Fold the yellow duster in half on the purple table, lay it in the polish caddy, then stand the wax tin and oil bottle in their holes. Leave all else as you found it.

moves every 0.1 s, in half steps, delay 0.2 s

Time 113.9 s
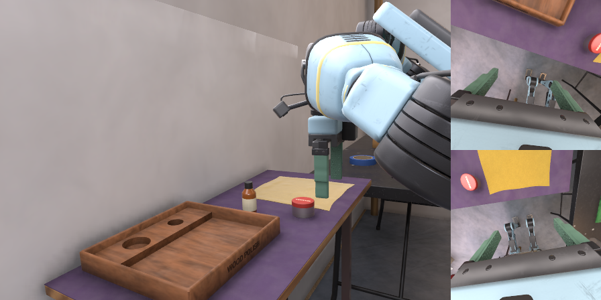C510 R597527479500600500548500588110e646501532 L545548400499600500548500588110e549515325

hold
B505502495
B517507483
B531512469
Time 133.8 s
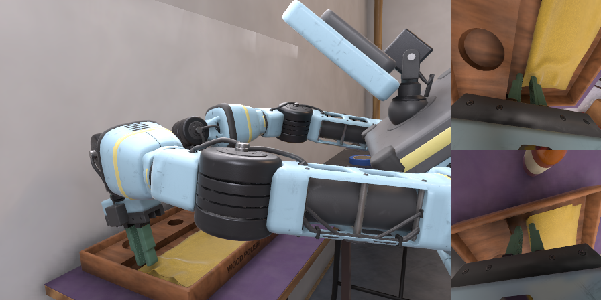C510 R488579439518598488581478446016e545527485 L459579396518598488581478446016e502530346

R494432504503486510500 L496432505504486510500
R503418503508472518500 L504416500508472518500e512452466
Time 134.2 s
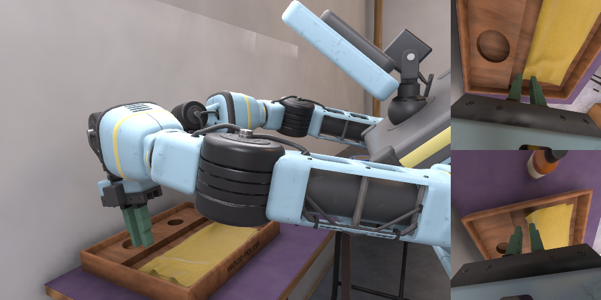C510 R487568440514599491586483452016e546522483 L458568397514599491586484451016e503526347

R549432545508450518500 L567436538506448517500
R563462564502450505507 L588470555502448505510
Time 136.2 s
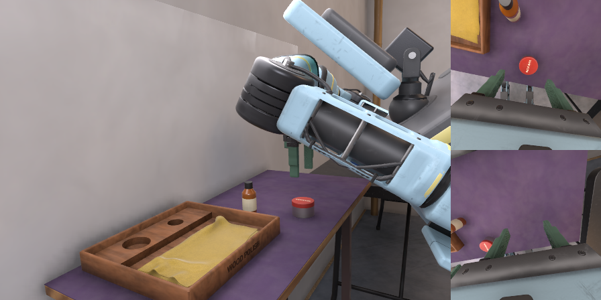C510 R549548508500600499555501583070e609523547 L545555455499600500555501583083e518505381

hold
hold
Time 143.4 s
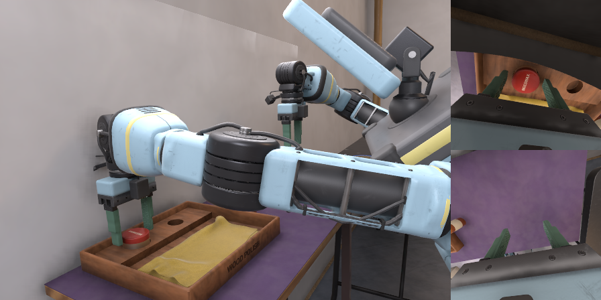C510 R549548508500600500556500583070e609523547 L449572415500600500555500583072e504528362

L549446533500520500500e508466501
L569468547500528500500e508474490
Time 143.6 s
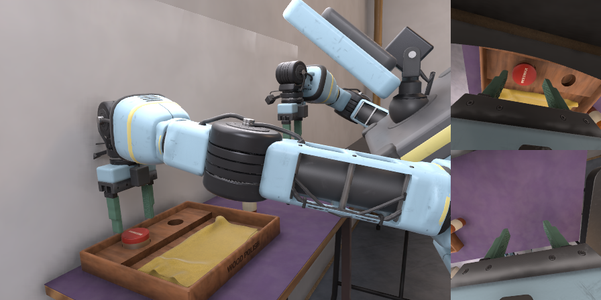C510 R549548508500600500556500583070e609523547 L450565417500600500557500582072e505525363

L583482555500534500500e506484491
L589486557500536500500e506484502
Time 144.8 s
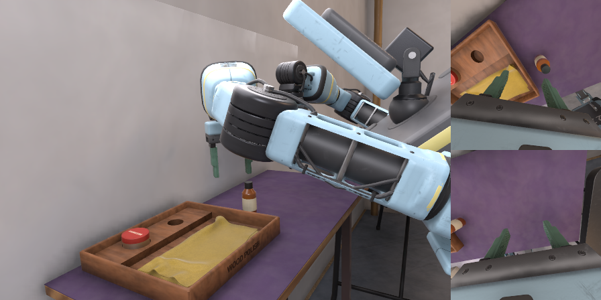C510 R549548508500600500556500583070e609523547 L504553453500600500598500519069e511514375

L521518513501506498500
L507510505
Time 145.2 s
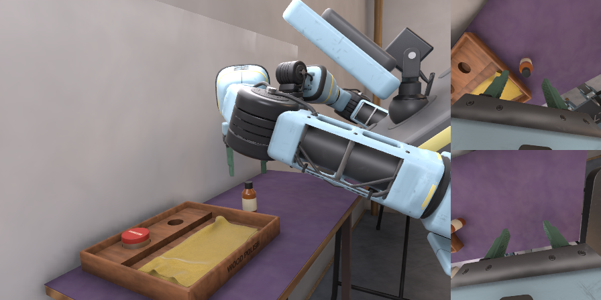C510 R549548508500600500556500583070e609523547 L512555458500600500600500508069e513515381

hold
hold
L498522499499492502497
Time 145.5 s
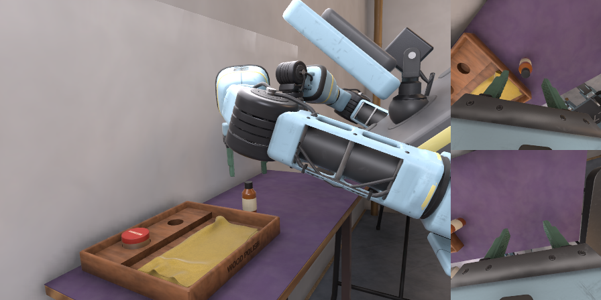C510 R549548508500600500556500583070e609523547 L512555458500600500600500508069e513515381

L499546502499488502488
L499560502500492500500e490522498
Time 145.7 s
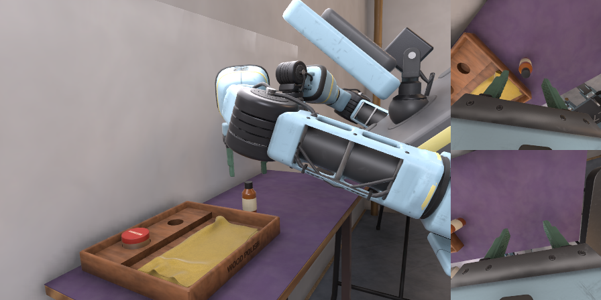C510 R549548508500600500556500583070e609523547 L512556458500600500600500509069e513515381

L498562499500496500493
L500560500
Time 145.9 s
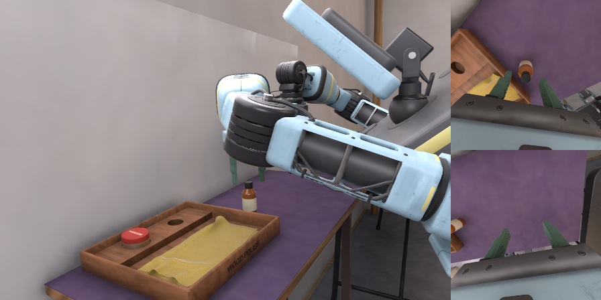C510 R549548508500600500556500583070e609523547 L512562458500600500599500513057e512517381

L500550500500500500460
L498528499500500500460
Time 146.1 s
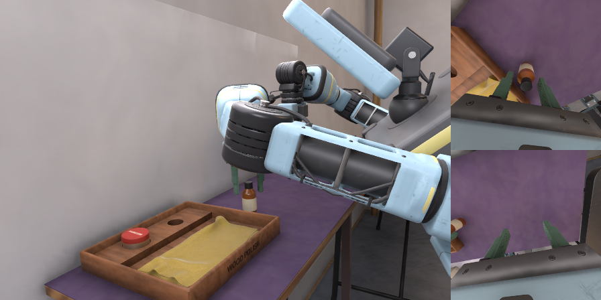C510 R549548508500600500556500583070e609523547 L512570458500600500599500514050e511522380

L500510500500500500463
hold
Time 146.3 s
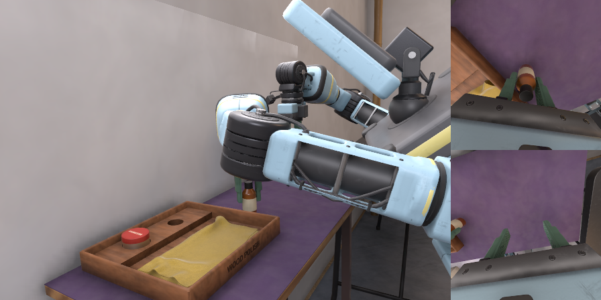C510 R549548508500600500556500583070e609523547 L512573458500600500599500514035e510523380

hold
L500482500
L498456499
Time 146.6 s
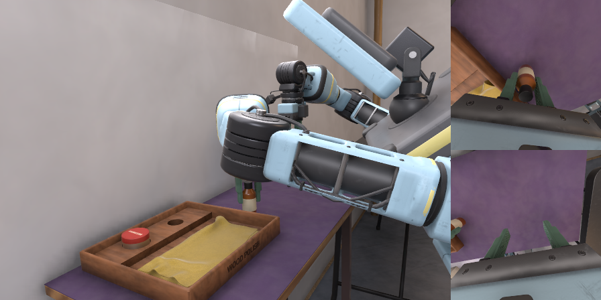C510 R549548508500600500556500583070e609523547 L512573458499600500599500514034e510523380

L489434496500498500500e511464500
L476434490500492500500e510466497
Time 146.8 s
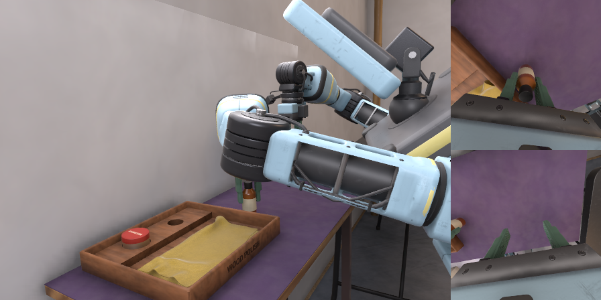C510 R549548508500600500556500583070e609523547 L512572458500600500599500514034e510523380

L459454484500480500500e503480488
L446478478500470500500e497490481
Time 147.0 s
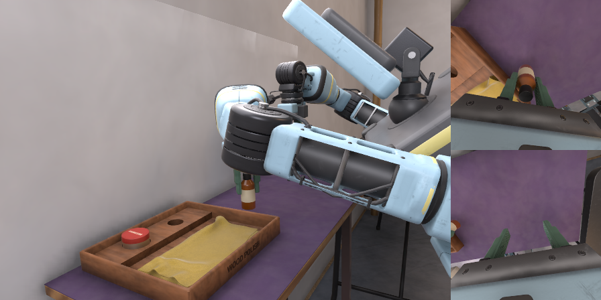C510 R549548508500600500556500583070e609523547 L510565458500600500599500515034e511519380

L437492475500466500500e493496484
L433498473500464500500e493500484
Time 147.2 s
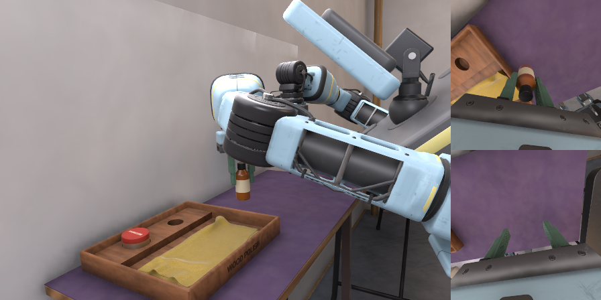C510 R549548508500600500556500583070e609523547 L506560456500600500598500522034e512517379

L431500474500464500500
L429500473499464502500
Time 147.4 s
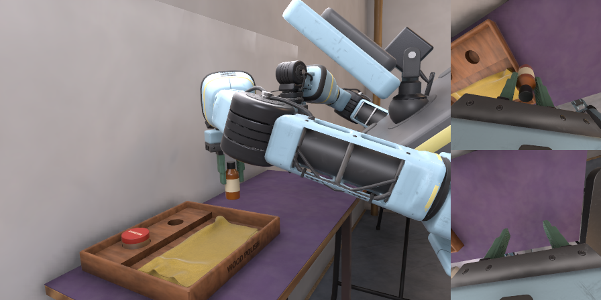C510 R549548508500600500556500583070e609523547 L499559453500600500594500534034e511516377

L430500472499464502500
L431500472500464500500
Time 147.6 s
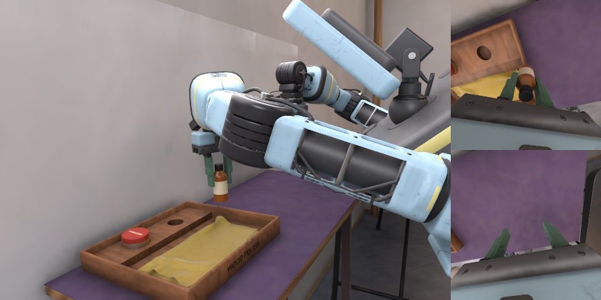C510 R549548508500600500556500583070e609523547 L492559450500600500588500547034e510517376

L431500472500464500500
L431500474500464500500
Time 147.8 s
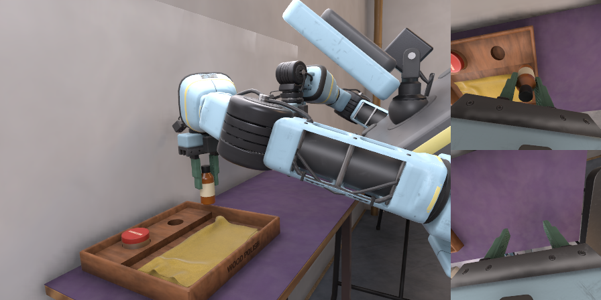C510 R549548508500600500556500583070e609523547 L484559447500600500581500559034e510517375

L436502476499466502500
L447508481499470502500
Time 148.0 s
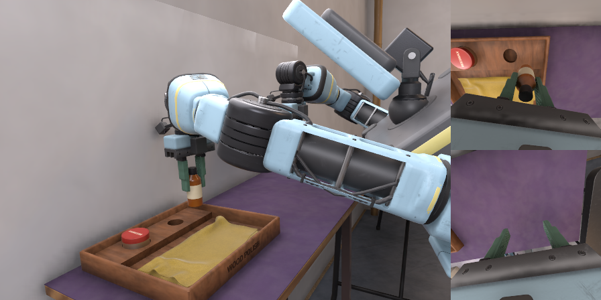C510 R549548508500600500556500583070e609523547 L474559443500600500570500572034e510519376

L467520487500482500500
L481530493
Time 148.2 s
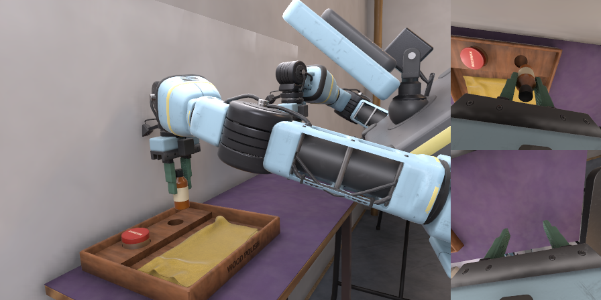C510 R549548508500600500556500583070e609523547 L469559441500600500562500578034e510519377

L493522497
hold
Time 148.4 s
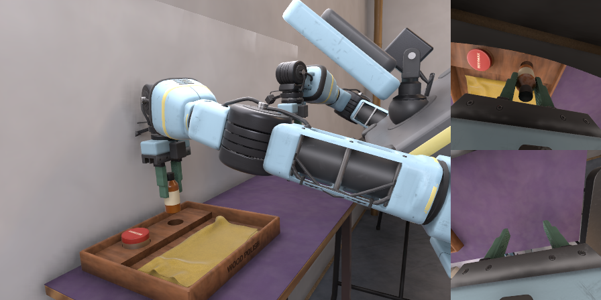C510 R549548508500600500556500583070e609523547 L465561440500600500556500583034e510521379

hold
hold
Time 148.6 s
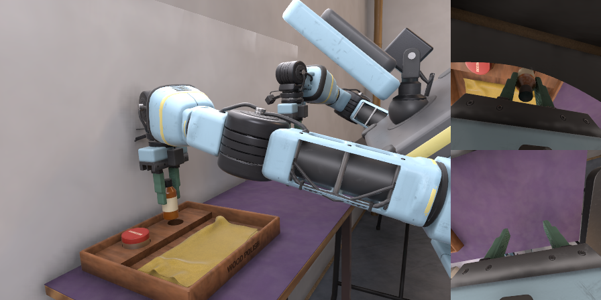C510 R549548508500600500556500583070e609523547 L464564439500600500556500583034e509522378

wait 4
L507506503
L513514505e497496490
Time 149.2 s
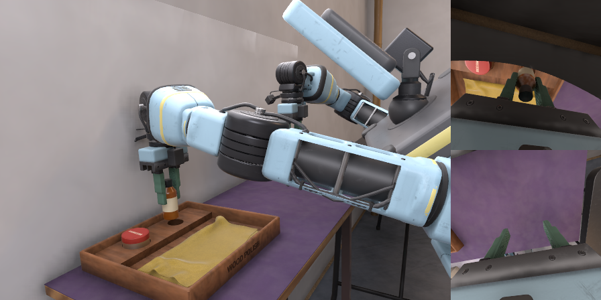C510 R549548508500600500556500583070e609523547 L464564439500600500556500583034e509522378

L509518504
L503516503
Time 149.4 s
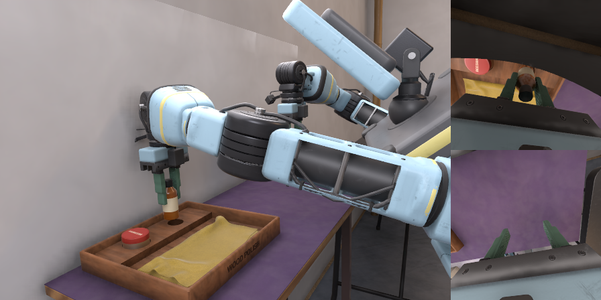C510 R549548508500600500556500583070e609523547 L465564439500600500556500583034e509523378

L501516503
L500516500
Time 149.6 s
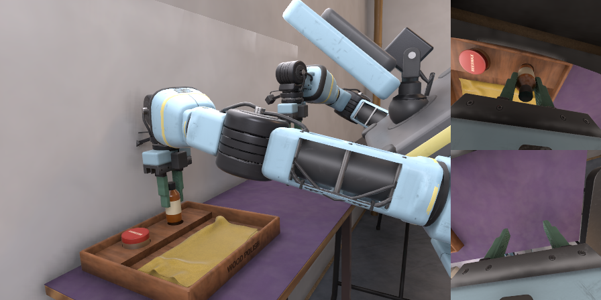C510 R549548508500600500556500583070e609523547 L466566440500600500556500583034e509522377

L500518500
L500516500
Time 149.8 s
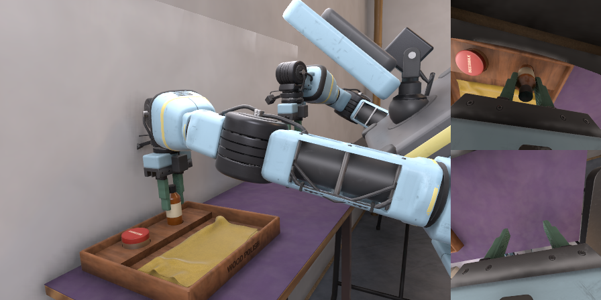C510 R549548508500600500556500583070e609523547 L466568440500600500556500583034e509523376

L500508500
hold
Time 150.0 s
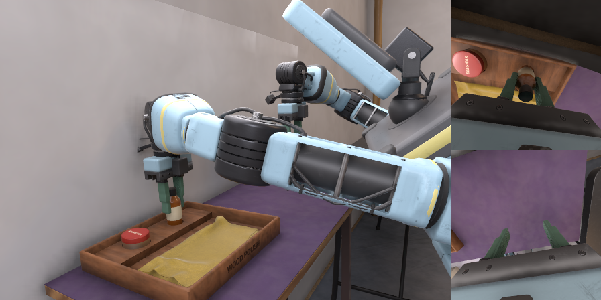C510 R549548508500600500556500583070e609523547 L466570440500600500556500583034e508524376

L500500500
hold
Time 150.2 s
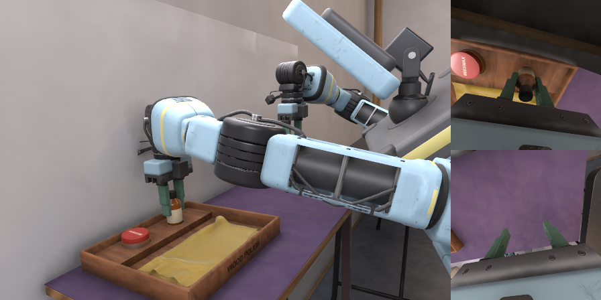C510 R549548508500600500556500583070e609523547 L466571440500600500556500583034e508525376

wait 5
L502500501500500500524
hold
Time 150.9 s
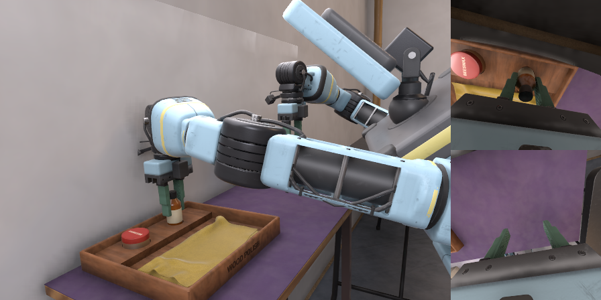C510 R549548508500600500556500583070e609523547 L466571440500600500556500583034e508525376

hold
hold
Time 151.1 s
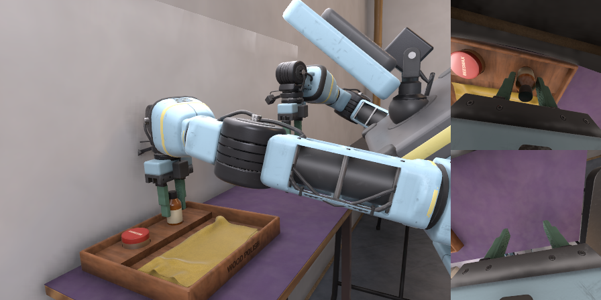C510 R549548508500600500556500583070e609523547 L466571440500600500556500583049e508525376

L500486500
L500462500
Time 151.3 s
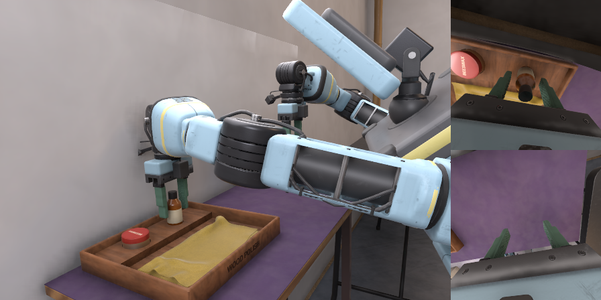C510 R549548508500600500556500583070e609523547 L466571440500600500556500583058e508525376

L500438500
L500418500
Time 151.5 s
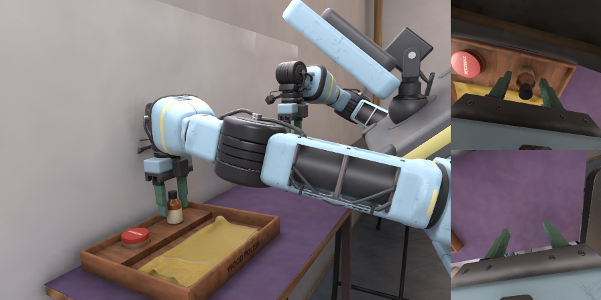C510 R549548508500600500556500583070e609523547 L466569440500600500556500583058e508524376

L509410493
L524416477
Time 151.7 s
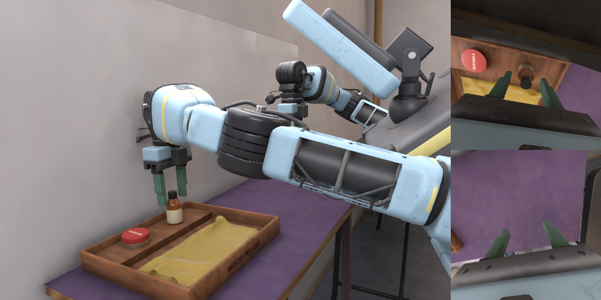C510 R549548508500600500556500583070e609523547 L466561440500600500556500583058e509521377

L537430457e496452436
L547444441
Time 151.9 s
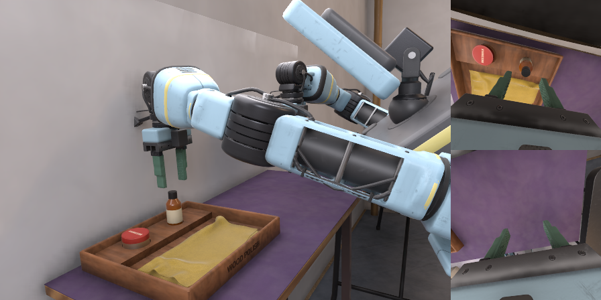C510 R549548508500600500556500583070e609523547 L468551439500600500556500583058e512517380

L550460440
L542474454
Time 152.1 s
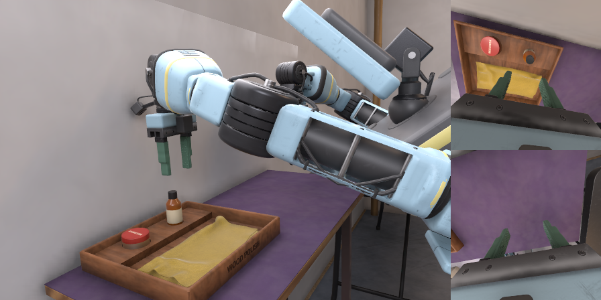C510 R549548508500600500556500583070e609523547 L472544434500600500556500583058e511512373

L526484472
L512494487
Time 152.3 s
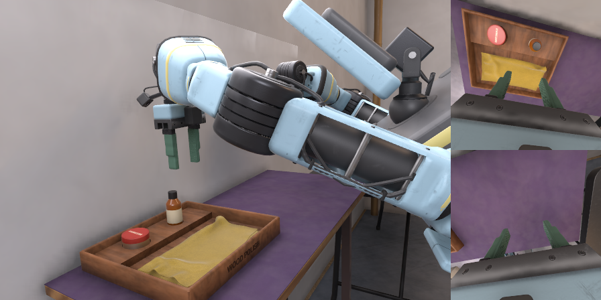C510 R549548508500600500556500583070e609523547 L477540428500600500556500583058e510509363

hold
hold
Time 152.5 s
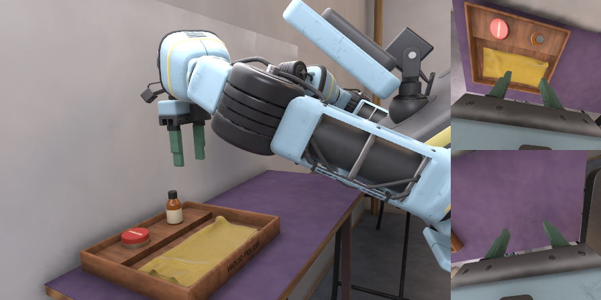C510 R549548508500600500556500583070e609523547 L480538425500600500556500583058e510508358

hold
hold
hold
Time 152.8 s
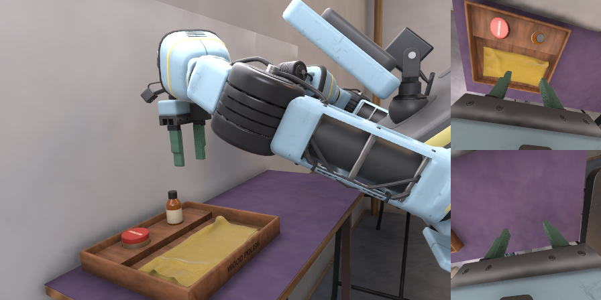C510 R549548508500600500556500583070e609523547 L480538425500600500556500583058e510508358

L500500500499500502500
hold
hold
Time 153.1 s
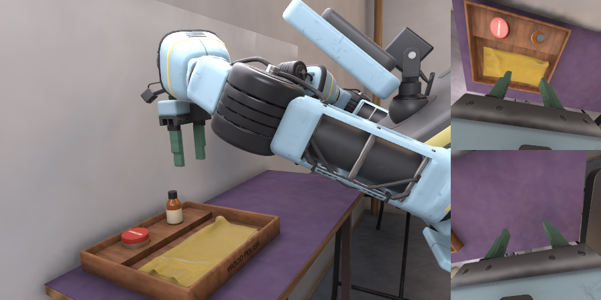C510 R549548508500600500556500583070e609523547 L480539425500600500556500583058e510508358

hold
hold
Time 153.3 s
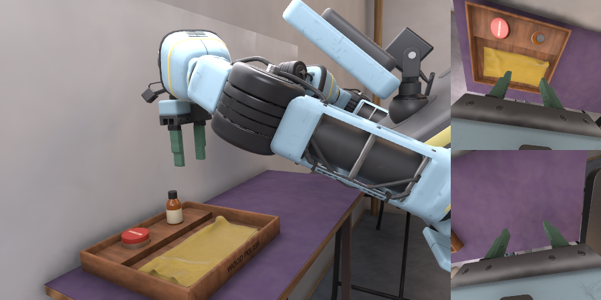C510 R549548508500600500556500583070e609523547 L480539425500600499556501583058e510507358

hold
hold
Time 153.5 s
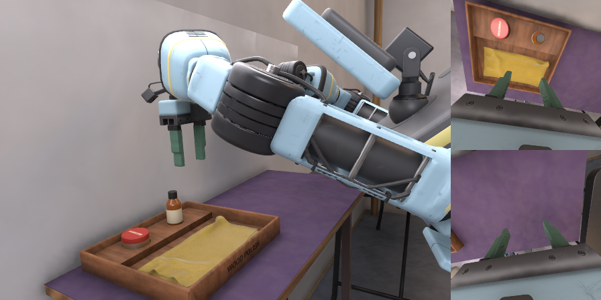C510 R549548508500600500556500583070e609523547 L480539425500600500556501583058e510507358

hold
hold
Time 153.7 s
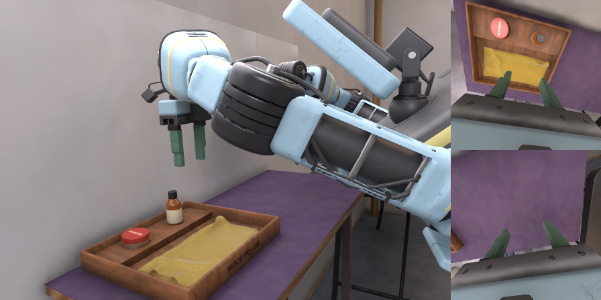C510 R549548508500600500556500583070e609523547 L480538425500600500556501583058e510507358

hold
hold
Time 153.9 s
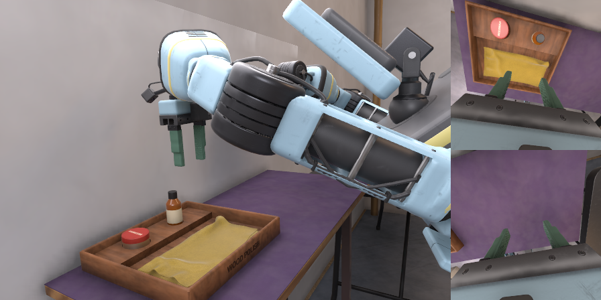C510 R549548508500600500556500583070e609523547 L480538425500600500556501583058e510507358

done
